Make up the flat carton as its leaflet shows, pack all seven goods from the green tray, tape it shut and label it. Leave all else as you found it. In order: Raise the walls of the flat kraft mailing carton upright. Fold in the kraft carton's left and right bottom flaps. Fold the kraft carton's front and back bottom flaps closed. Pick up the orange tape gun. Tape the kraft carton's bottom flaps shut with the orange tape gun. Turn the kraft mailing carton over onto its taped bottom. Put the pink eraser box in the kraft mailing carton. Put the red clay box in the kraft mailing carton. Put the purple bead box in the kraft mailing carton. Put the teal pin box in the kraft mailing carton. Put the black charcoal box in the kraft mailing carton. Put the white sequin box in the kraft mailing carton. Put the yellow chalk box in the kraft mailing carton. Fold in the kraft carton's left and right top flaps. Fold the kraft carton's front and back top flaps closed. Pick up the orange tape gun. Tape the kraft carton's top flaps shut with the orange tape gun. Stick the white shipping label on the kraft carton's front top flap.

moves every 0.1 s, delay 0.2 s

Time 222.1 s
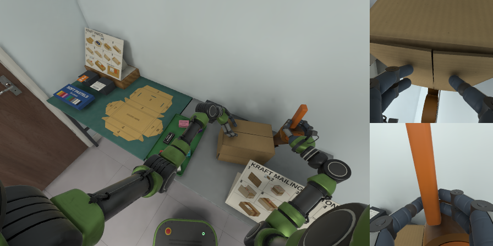C554 R621644358517508598598494483016t500484645i512516645m488518646e563656248 L565678372567569473529510595054t500535645i512465646m488462647e477636297

R496499496503500515500
Rm500473489
L498505498
hold
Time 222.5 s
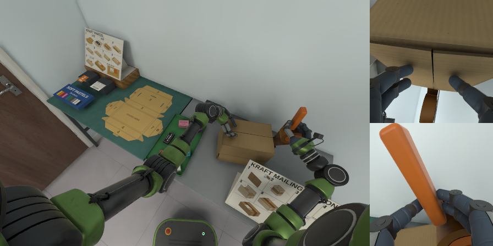C554 R620644356515508599597518484017t500484645i512515645m488522646e561656246 L565679372566570473529510595054t500535645i512465646m488462647e476636297

hold
hold
R493491504499499502500
R489485509497498501500 L499505498
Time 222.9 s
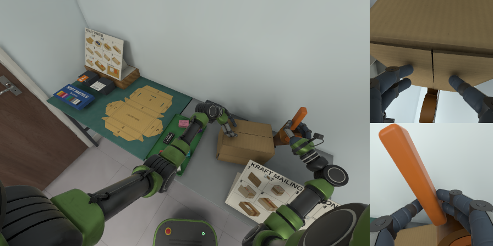C554 R620644356515507599597518484017t500484645i512515645m488522646e561656246 L565679372566570473529510595054t500535645i512465646m488462647e476636297

R483479512496498498500i500482492m500471488
R477478512495498494500
R471480510496499490500
R465482508496499486500
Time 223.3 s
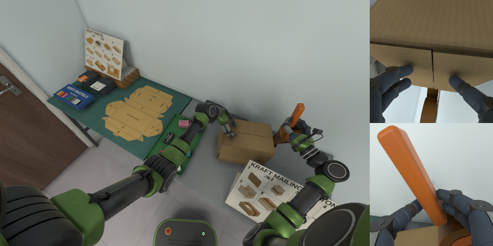C554 R617639359515511598598513484017t500484645i512515645m488522646e561656247 L565679372566570473529510595054t500535645i512465646m488462647e476636297

R460487507497499485500
R456492507497499485500
R455498506497499484500
R456503506497499483500i500483492m500472489
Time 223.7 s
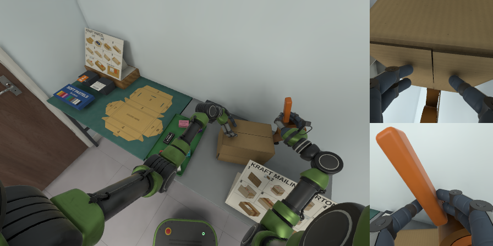C554 R606635362517513598599494484018t500484645i512514645m488523646e558657245 L565679372566570473529510595055t500535645i512465646m488462647e476636297

R461507505497499484500m500470488
R468505504498499487500 L499505498
R478504502498499493500
hold
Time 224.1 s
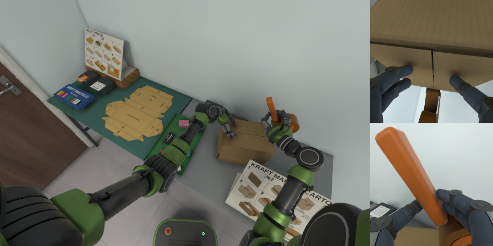C554 R595636363519513597596476485018t500484645i512514645m488522646e555657242 L565679372566570473529510595055t500536645i512465646m488462647e477636297

R495502500499500501500
R498502500
hold
hold
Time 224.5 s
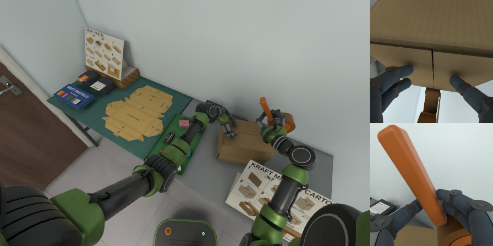C554 R592636364519513597594470485017t500484645i512514645m488522646e554657240 L565679372566569472529510595055t500536645i512465646m488462647e477636298

R496502503499500500500 Lt500504500i500496500m500499500
R492502506498499499500 Lt500506500i500494500m500497500
R485502508498499498500 Lt500508500i500492501m500495500
R479503507 L498505498500501501500t500508500i500491501m500494500
R475503506499500499500 L498505498t500508500i500490501m500496500
